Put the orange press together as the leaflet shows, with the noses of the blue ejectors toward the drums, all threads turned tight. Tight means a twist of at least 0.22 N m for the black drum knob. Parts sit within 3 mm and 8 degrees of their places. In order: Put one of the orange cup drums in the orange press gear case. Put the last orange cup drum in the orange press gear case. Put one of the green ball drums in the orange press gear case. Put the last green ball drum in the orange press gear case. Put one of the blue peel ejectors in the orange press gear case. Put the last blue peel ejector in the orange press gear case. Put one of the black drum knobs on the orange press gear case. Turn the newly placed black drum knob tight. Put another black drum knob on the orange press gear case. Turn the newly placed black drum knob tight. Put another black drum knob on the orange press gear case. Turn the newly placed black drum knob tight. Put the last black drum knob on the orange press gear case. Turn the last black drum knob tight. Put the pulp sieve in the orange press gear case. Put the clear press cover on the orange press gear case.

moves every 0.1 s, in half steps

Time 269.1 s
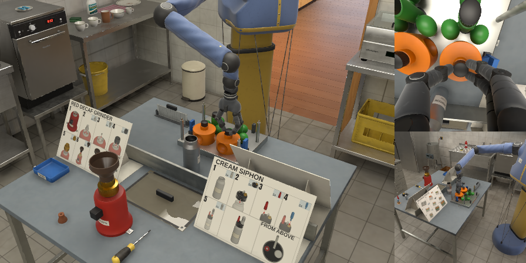C533 R534764661500600500585500447025t500474676i515521677m485522677e457641729

R504496502498550502500
R504496500498542500500
R502496500500522500500
R502496500500508500500
hold
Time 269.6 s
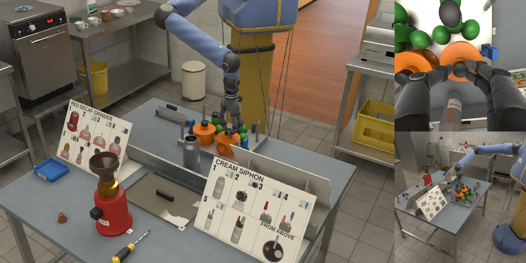C533 R534764661500600500567501426024t500474676i515520677m485522677e458643729

hold
R502496502500500500500
hold
hold
hold
R502496502500500500500
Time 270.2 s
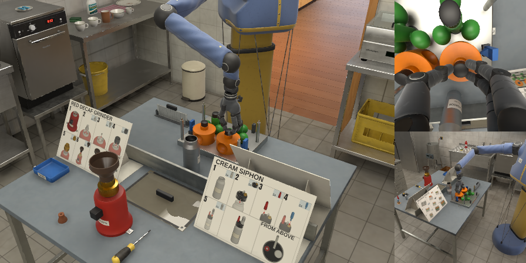C533 R534764661500600500567501426024t500475676i515520677m485523677e457643729

hold
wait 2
Rt500516494i500491497m500489496
R502496500498504500500t500506498i500497499m500496499
Rt500499500i500501500m500501500
Rt500498500i500502500m500502500
